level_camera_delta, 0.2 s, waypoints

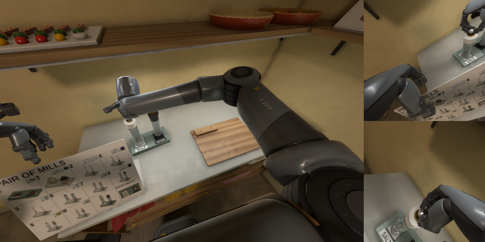R -266 421 423, 1 100 0, -70 0 72, 18, tips 17 29 123, 25 65 124, 6 63 124, -14 43 56. L -448 348 190, 18 94 -30, 50 -35 -79, 59, tips 17 -9 124, 27 -85 125, 6 -85 125, -16 -85 121. Base. Head -16 47. Camera 683, 0 73 68, 100 0 0

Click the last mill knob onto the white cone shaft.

R498501499501548500485t501509498i499493498m500499500r500500500 L499499500500500500501t500500500i500500500m500500500r500500500 B500500500
